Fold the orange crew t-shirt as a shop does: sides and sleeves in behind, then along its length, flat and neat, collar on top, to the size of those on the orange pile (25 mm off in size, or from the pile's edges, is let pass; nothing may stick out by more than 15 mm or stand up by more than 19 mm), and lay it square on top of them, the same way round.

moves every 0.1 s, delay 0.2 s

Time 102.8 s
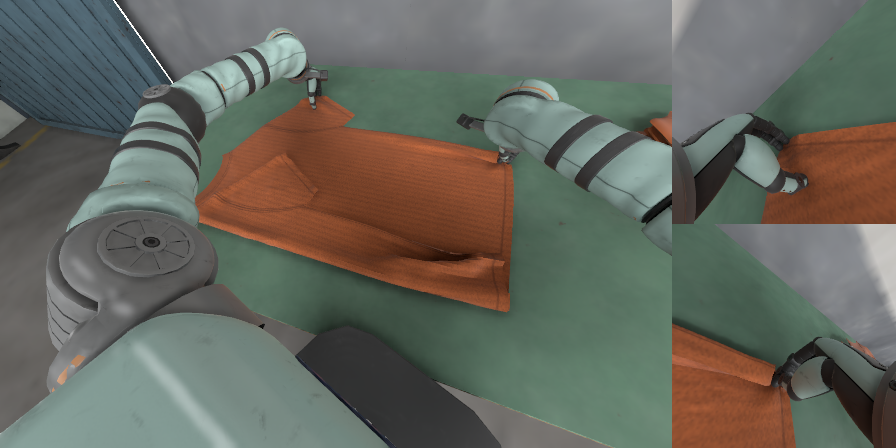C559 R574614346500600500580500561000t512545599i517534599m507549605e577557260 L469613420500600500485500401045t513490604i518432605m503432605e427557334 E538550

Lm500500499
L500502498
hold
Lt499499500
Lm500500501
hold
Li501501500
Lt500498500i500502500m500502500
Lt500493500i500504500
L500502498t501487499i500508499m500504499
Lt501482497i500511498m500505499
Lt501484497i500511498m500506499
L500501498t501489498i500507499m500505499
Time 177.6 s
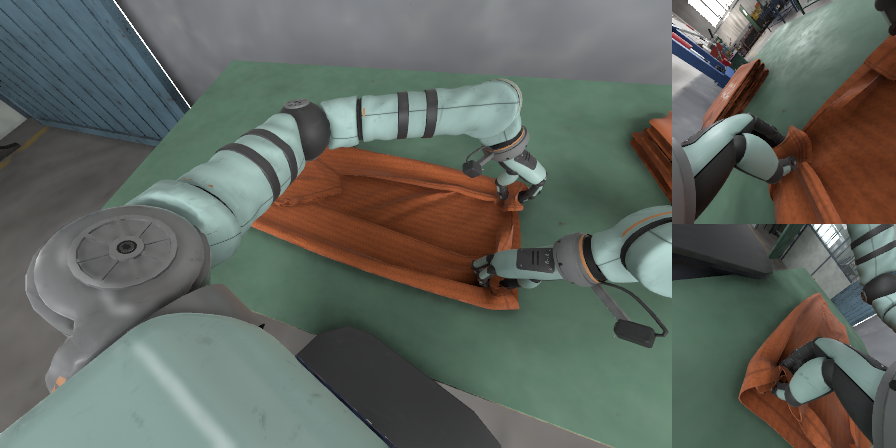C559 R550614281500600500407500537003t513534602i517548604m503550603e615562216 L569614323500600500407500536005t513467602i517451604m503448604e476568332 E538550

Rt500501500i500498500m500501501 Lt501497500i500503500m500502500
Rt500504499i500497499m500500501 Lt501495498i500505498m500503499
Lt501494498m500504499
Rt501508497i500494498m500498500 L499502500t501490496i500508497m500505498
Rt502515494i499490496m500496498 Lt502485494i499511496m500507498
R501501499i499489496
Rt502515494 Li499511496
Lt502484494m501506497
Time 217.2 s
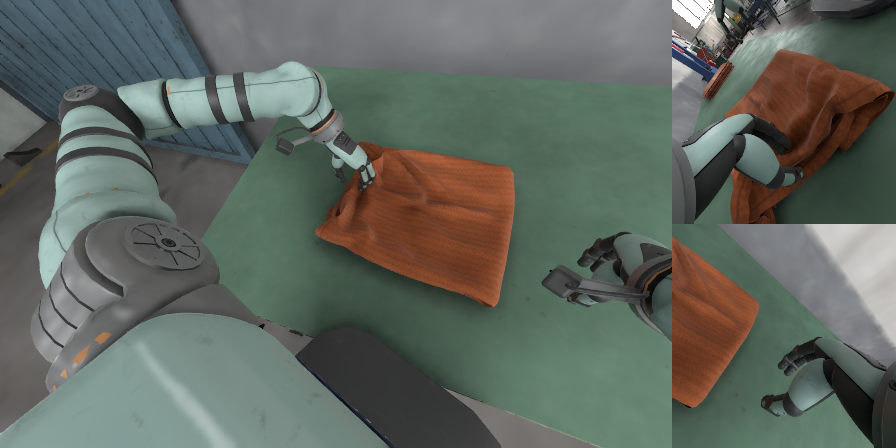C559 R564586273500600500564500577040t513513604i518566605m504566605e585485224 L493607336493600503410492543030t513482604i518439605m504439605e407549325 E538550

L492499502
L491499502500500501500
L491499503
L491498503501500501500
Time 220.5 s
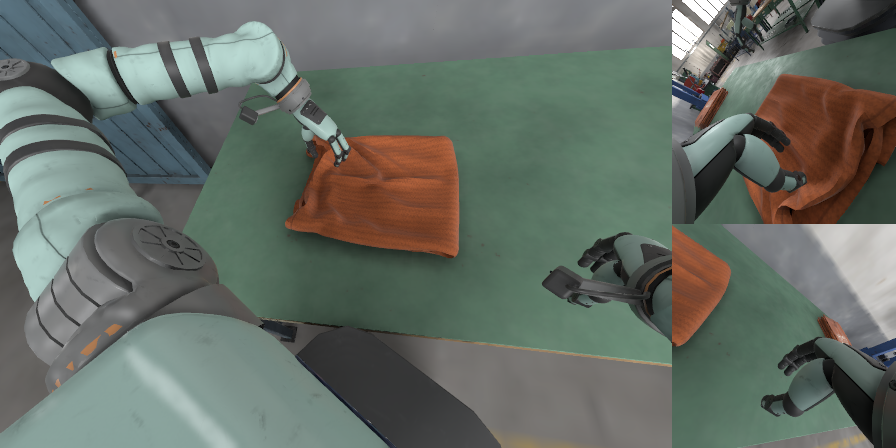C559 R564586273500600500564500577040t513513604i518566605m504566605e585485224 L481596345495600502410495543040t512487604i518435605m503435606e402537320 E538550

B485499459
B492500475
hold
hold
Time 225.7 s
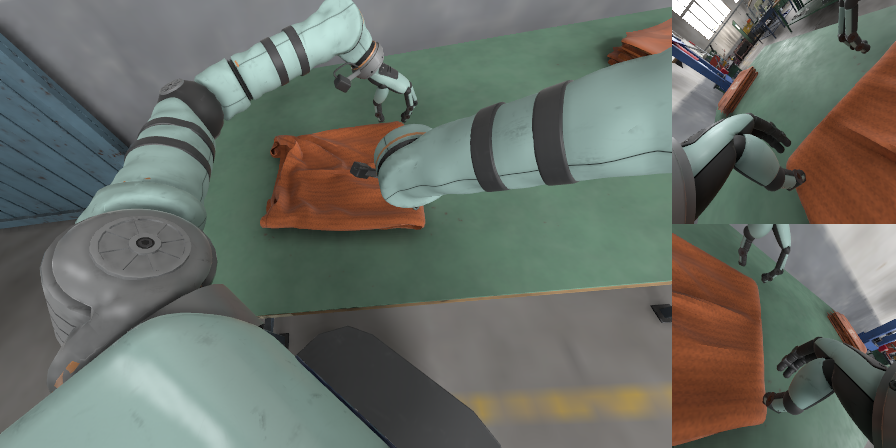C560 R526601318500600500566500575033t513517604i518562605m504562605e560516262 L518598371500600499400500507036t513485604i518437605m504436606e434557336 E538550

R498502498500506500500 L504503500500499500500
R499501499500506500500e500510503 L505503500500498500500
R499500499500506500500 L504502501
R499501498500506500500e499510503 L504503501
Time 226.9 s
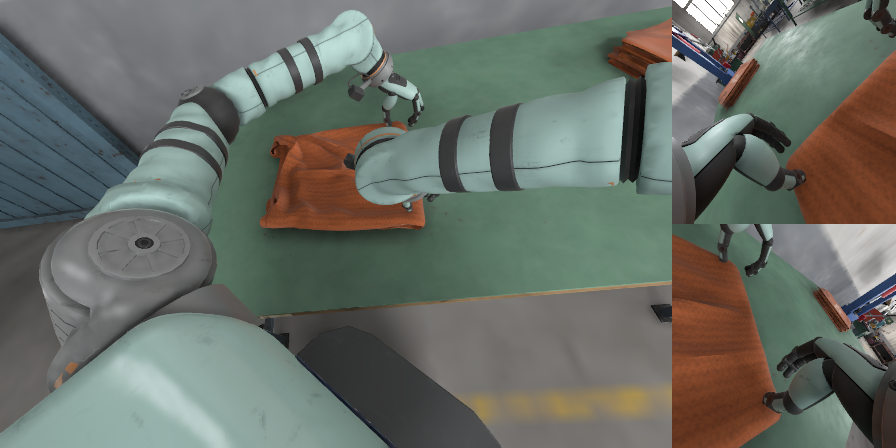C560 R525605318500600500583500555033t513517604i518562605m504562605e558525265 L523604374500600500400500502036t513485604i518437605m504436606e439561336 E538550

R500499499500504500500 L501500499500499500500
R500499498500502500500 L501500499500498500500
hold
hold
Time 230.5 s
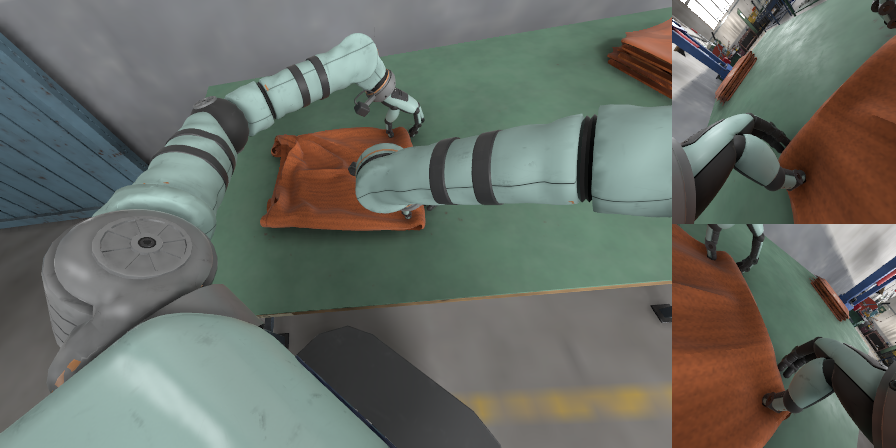C559 R526612319500600500587500550033t513516605i518562605m504562605e557532267 L525612374499600500400499500036t513485605i518437605m504436606e441565336 E538550

Rt499505499 Lt501492499i500505499m500503499
R500500499t500503499 Lt500496500i500503500m500503500
Rt501510498i500496499m500497499 L500502499t501492499i500504499m500503499
R501501499t502518496i500490498m500495499 Lt502483497i499509498m500505499
Rt502524493i499485497m500492498 Lt502476493i499515496m500508498
Ri499488497 Lt502480494i500512497
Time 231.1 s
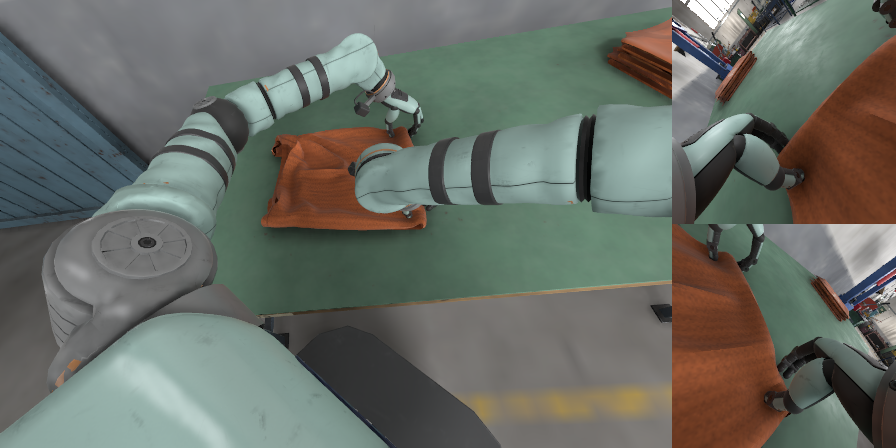C559 R526612319500600500587500550023t513523603i518558604m504559605e557532267 L525612374499600500400499500027t512481604i518442605m504440605e441565336 E538550

Rt501510497i500493498m500495499 Lt501491497i500506499
R500500498t500500501i500498500m500498500 Lt500499500i500502500m500501500
Rt499496503i500500501m500499501 L500500498t500502502i500500501m500500501
Rt499495503 L500501499t500503502
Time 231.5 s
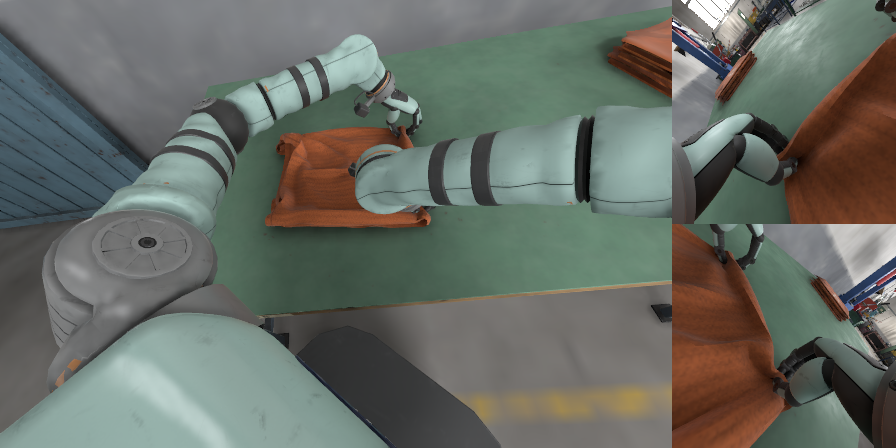C560 R526613319500600500587500550003t514537600i517551603m504553604e557532267 L524613374500600500400500500009t514469601i517448604m504446604e441565336 E538550

R500500499t499494503i500501501 Lt500504502i500500501
R500501499 Lm500501500
L499502499
Rt499495501 Lt499504501
hold
Rt499494502 Li501500500
Rt499492502i500502500m500501500 Lt500506502i500498500m500499500
Rt499489503i500504501m500503501 Lt500508502i500496500m500497500
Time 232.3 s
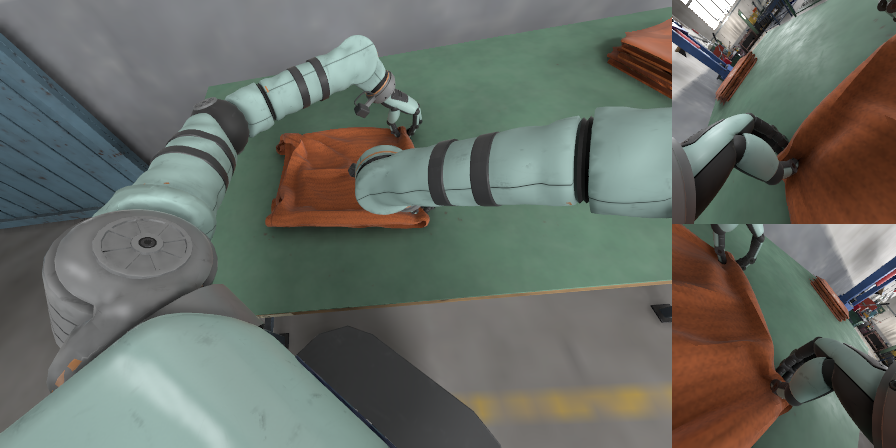C559 R526613319500600500587500550007t514533602i517552605m504553605e557533267 L525613374500600500400500500012t513470603i518446605m503445605e441566336 E538550

Rt499488502i500505501m500504501 Lt500509502i500495500
Rt499488502 Lt500510502
Rt499487502 Lt500511502
Rt499488502 Lt500512502
Rt499488502 Lt500512502
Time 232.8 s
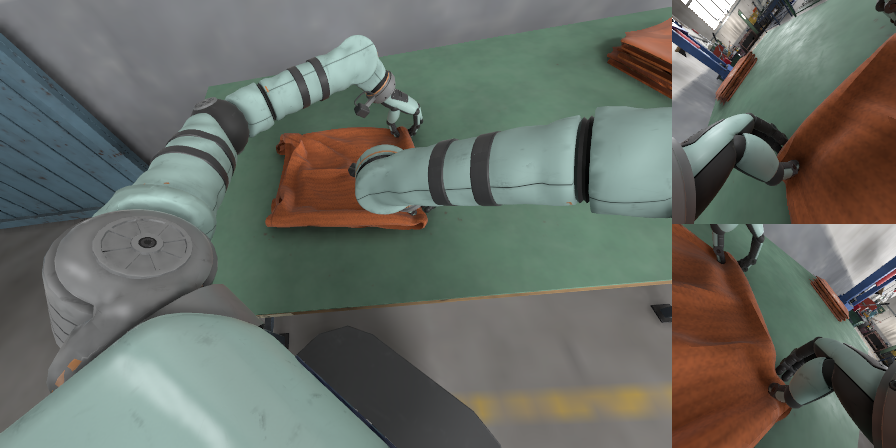C559 R526613319500600500587500550017t513527603i517557606m504556605e557533267 L525613374500600500400500500018t513473603i518442605m503442605e441566336 E538550

Rt499491502i500498500m500499500 Lt500503501i500501500
R499501499 Lt500493499i500505499m500502500
L499501500t501485496i499510498m500505499
Rt499494501 Lt502481494i499513496m500506498
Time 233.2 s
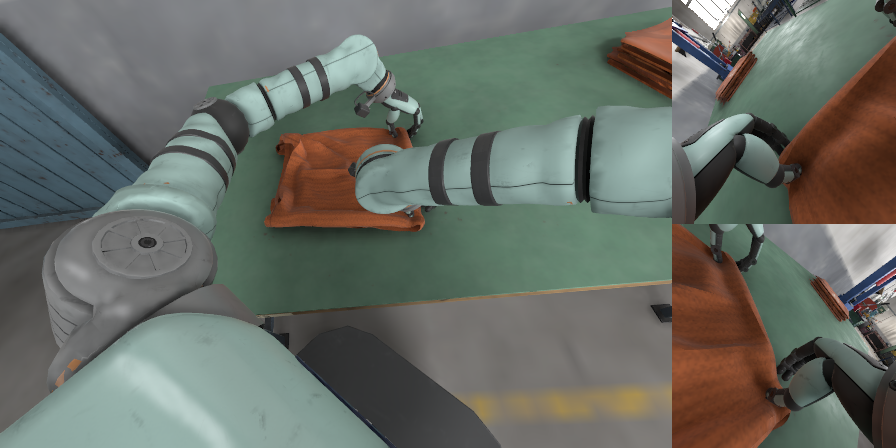C559 R526612319500600500587500550022t513522604i517556606m504556605e557533267 L525613374500600500400500500022t513476604i518442605m503442605e441566336 E538550

R500501498t500501499i500497499m500499499 L500502499t502481493i499512496m500507498
Rt501511498i500492498m500496499 Lt501486495
Rt502519494i500487496m500494498 Lt501489496i500507498m500504499
R500500499t502523492i500486495m500493498 Lt500492498i500506499m500503500
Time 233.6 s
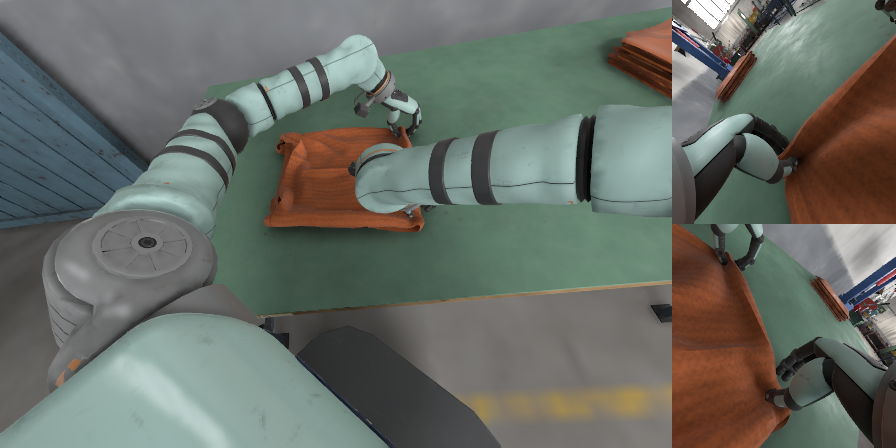C559 R526612319500600500587500550020t513523604i517554605m504555605e557532267 L525613374500600500400500500007t514467602i517449604m503447604e441566336 E538550

Rt502518493i500489496m500493498 Lt501488496i500509498m500504499
R501500499t501512495
Rt501509496i499493497m500497499 L500502499t501490497i500507498
Rt500506498i499494498 Lt500494498i500505498m500503499
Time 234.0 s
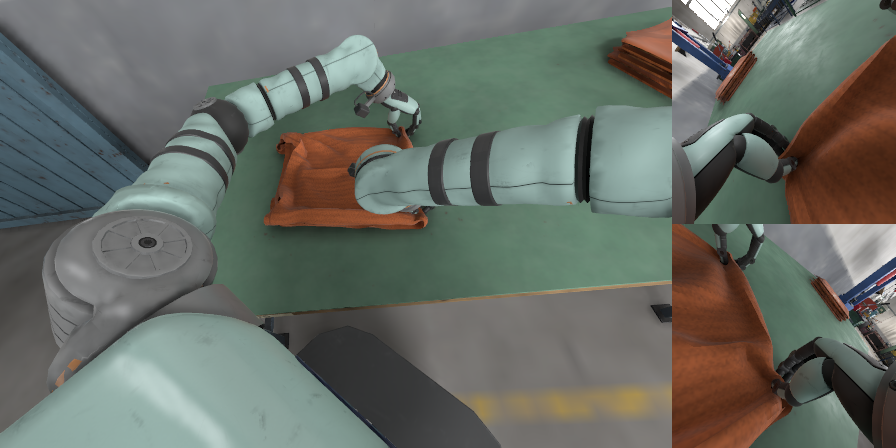C559 R526613319500600500587500550000t514535602i518546604m503549604e557532267 L525613374500600500400500500007t514467603i517449604m503448604e441566336 E538550

R500501499t500502500i499497499m500499500 Lt500497499i500503499m500502499
Rt500500501i500498500m500500501 L500501499t500499500i500502500m500501500
Rt499498501i500499500 Lt499500500i500501500
Rt499497501i500499500 L500502499t499501501i500501500m501500500
Lt500496499i500503499m501502499
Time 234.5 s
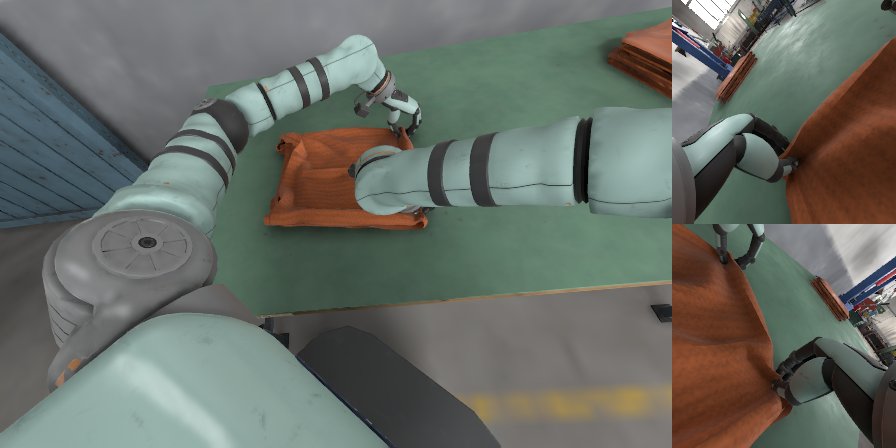C559 R526613319500600500587500550002t514534602i517547604m503550605e557533267 L525613374500600500400500500009t513469603i517448605m503447605e441566336 E538550

Rt499496501i500501500m500501500 Lt501490497i500508498m501504499
Rt499495502i500503501 L499502500t501485494i500511496m500506498
Rt499494502 Lt501485494
R500501499t499496501i500501500 Lt502482492i499512495m500507497
Rt500506498i500494498m500496499 L500501499t502481492i499513495
R500501499t501514494i500488495m500493497
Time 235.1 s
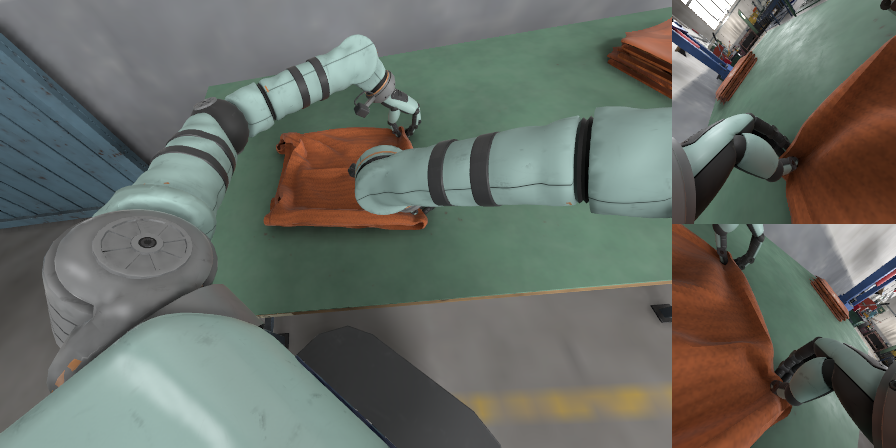C559 R526613319500600500587500550005t513533603i517550605m503551605e557533267 L525613374500600500400500500006t514467603i518450605m503448605e441566336 E538550

Rt502517493i499486495m500492497
Ri499488495 L500502499m500507497
Lt502481491i499514494
Rt502517492i500487494m501494497
L500501499
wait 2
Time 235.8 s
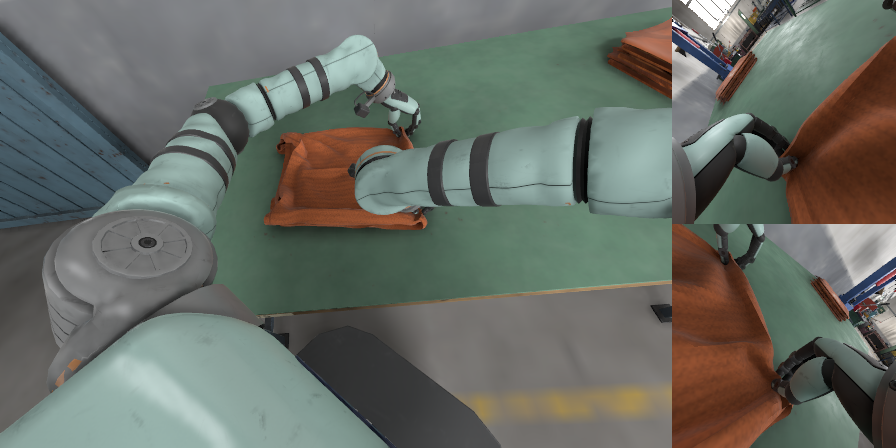C559 R526613319500600500587500550000t514535602i518547604m504548604e557533267 L525613374500600500400500500005t514467603i516449605m503449604e441566336 E538550

L500502499
Rm500493497
hold
hold
hold
Rt502517492
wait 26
R501499499 L500500500
R501497499 L500498500
R500494499 L500495499
R500491499 L499491499
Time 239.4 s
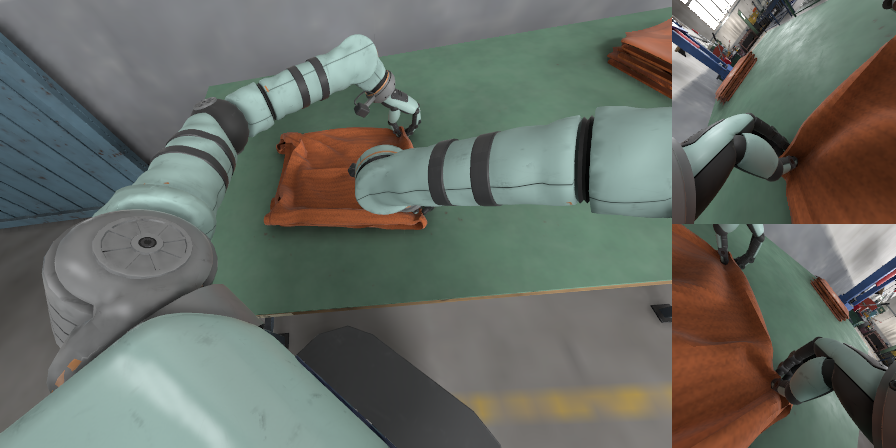C559 R526612319500600500587500550000t514535602i518547604m503547604e557532267 L525612374500600500400500500005t514467603i516449605m503449604e441565336 E538550

R499487499 L499487499
R499484498 L499484498
R499482498 L499482498
R500480499 L499480498
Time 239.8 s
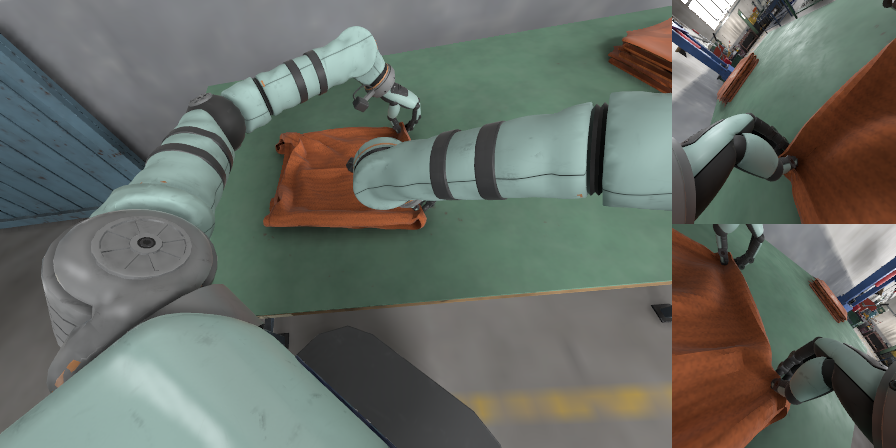C560 R525608318500600500587500550000t514535602i518547604m503547604e557529266 L524608374500600500400500500004t514466603i516449605m503450604e440563336 E538550

R500479499 L499478499m501506498
R499477499500499500500 L499477499
R499476498e505492497 L499476498
R499475498e506494497 L499475498
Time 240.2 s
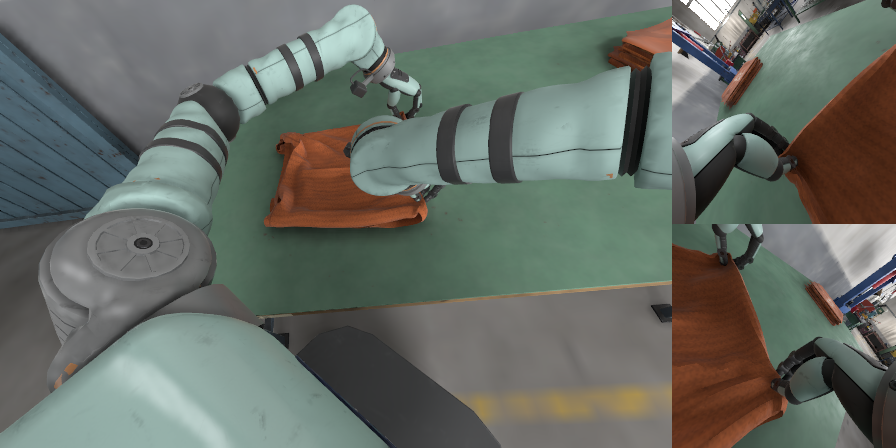C560 R525599318500600500586500550000t514535602i518547604m503547604e558523265 L524599374500600500400500500004t514466603i516450605m504450604e439559337 E538550

R499475498 L499474498
R499475498t501517492i499487494 L499473499m500506497
R499474499 L499474498
R499474499 L499474498
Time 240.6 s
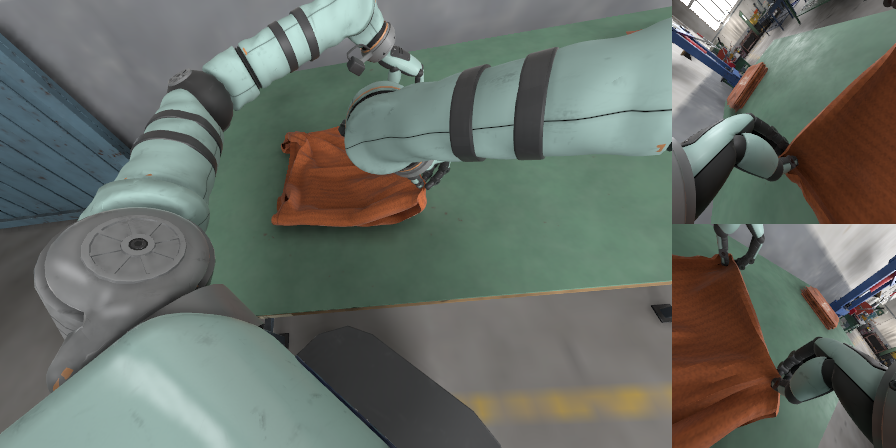C560 R524588318500600500586500551000t514536602i518546604m503544603e559518263 L523589374500600500400500500004t514466603i516450604m504450605e439554337 E538550

R499475498 L499474498
R499475498 L499475499
R499475499 L499476499
R499477499 L499477498
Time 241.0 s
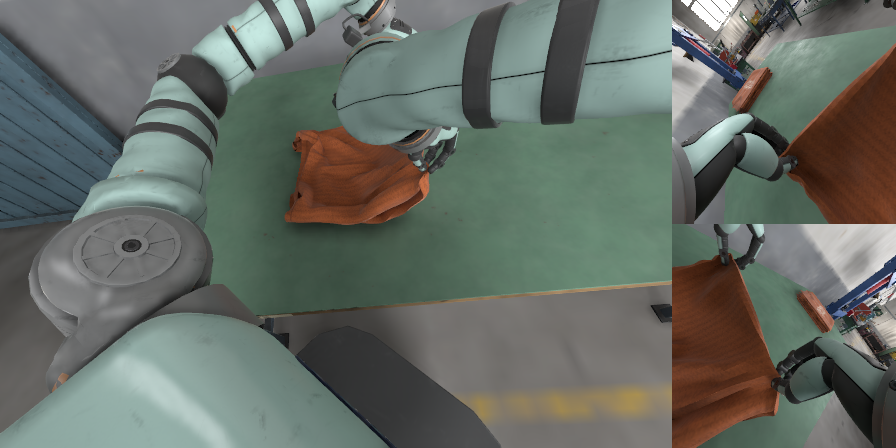C560 R524578318500600500586500551000t514537602i519546604m503544603e559511260 L523578374500600500400500500004t514466603i516450604m504450604e439548338 E538550

R500479498 L499478498
R500479498500499500500 L499479499
R499482498 L499482499
R499484499 L500483498
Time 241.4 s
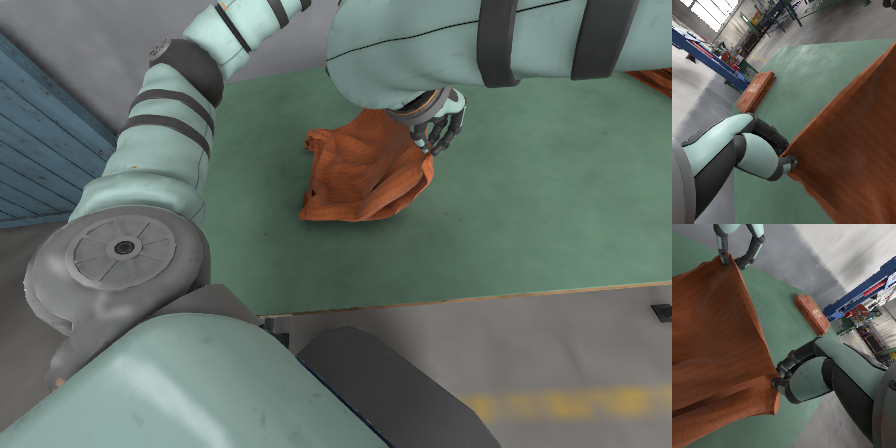C560 R523569318500600500586500551000t514537602i519546604m503544603e558506258 L522569374500600500400500500004t514466603i516450604m504450604e440544338 E538550

R500486498 L500486498
R500488498 L499488498500500499500
R500492498 L499491498
R500494499 L500494499
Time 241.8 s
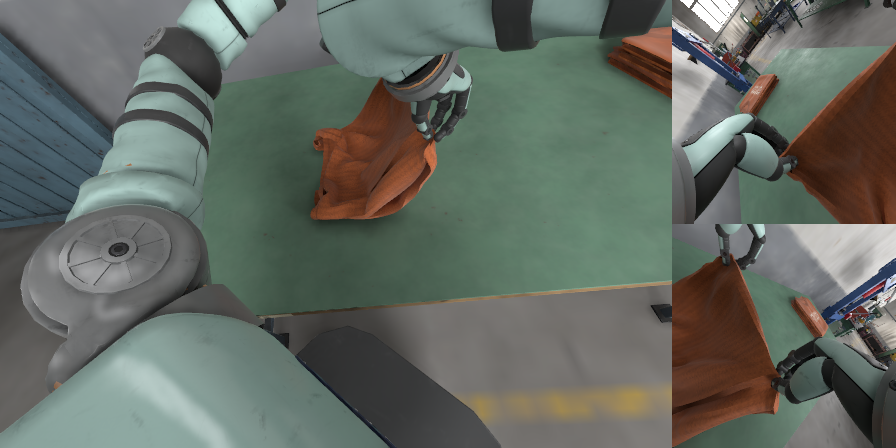C560 R523563318500600500586500551000t514537602i519546604m503544603e557503257 L522563374500600500400500500004t514466603i516450604m504450604e440542338 E538550

hold
hold
L500498498
hold
hold
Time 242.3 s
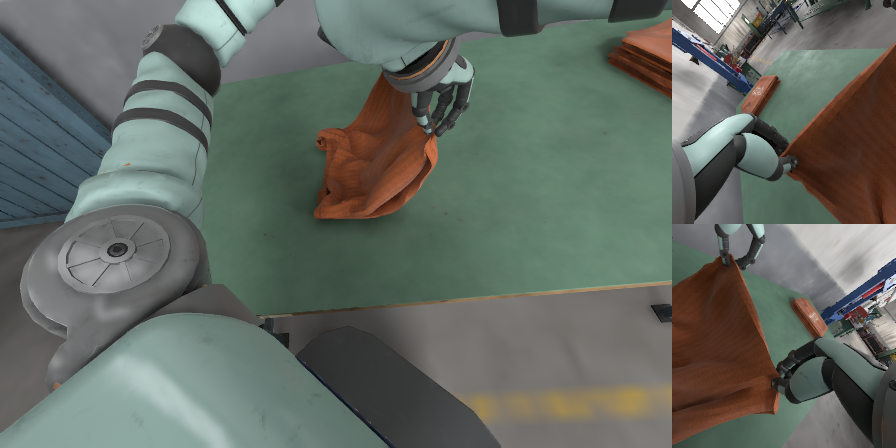C560 R523562319500600500586500551000t514537602i519546604m503544603e557503256 L522562374501600500400501500004t514466603i516450604m504450604e441541338 E538550

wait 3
R500496498 L500496498
R500494498 L500493498
R501490498501499499500 L500489498500499499500
R501486497e502499499 L500486498
R501482497 L500482498500499499500
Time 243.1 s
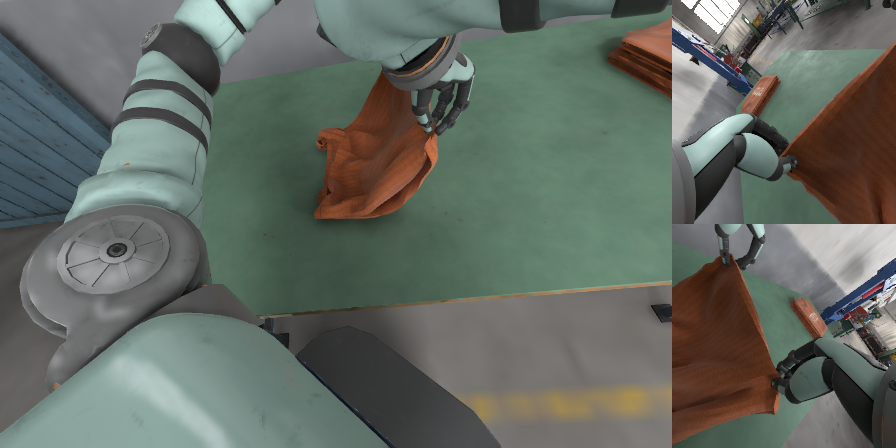C560 R523560318501600500586499552000t514537602i519546604m503544603e557501256 L522560374501600500400501499004t514466603i516450605m504450604e441540338 E538550

R501480498501500499500 L500479498
R501478498 L500476497501499499500
R501475498501500499500 L500475497
R501473498 L500474498500499499500
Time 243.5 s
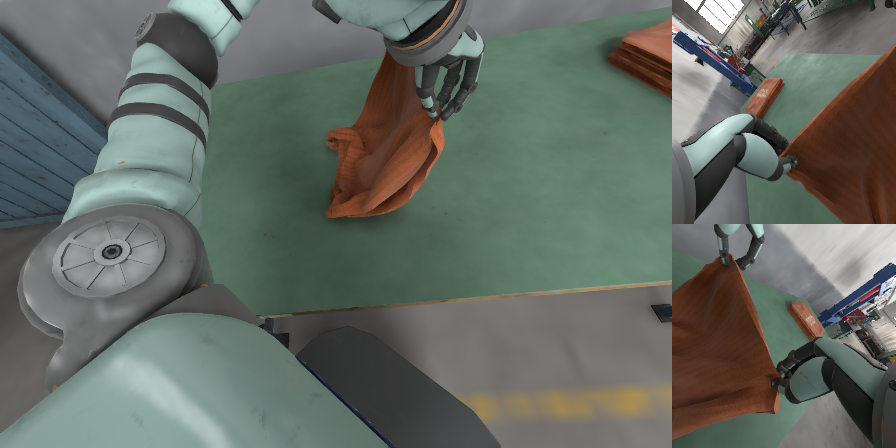C560 R523553318502600501585498552000t514537602i519546604m503544603e557498254 L522553374502600500400502498004t514466603i516450605m504450604e442536338 E538550

R502473497500499499500 L501472498500499499500
R502473497501499499500 L501472498500499499500
R502474497501500499500 L501473497
R503474498 L500474497501499499500
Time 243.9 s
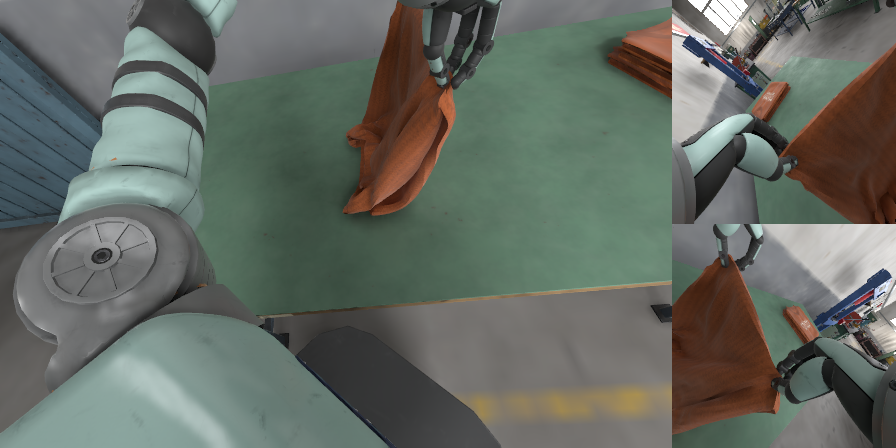C560 R524542318503600502585497553000t514537602i519546604m503544603e556493250 L522542374504600500400504497004t514466603i516450604m504450604e445531338 E538550

R502475498501500499500 L500475497501499499500
R502477497 L500476497500499499500
R503480497501499499500e500499499 L501478497500499499500
R504483497 L501482497
